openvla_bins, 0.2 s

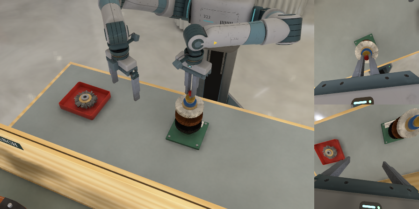R -126 -65 1146, 3 67 74, 67 53 -51, 128. L 134 -50 1144, 3 67 74, -79 -44 43, 17. Base. Camera 1082, -3 -67 -74

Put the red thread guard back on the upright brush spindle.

128 128 128 128 128 128 255 128 130 131 128 128 128 0 128 128 128
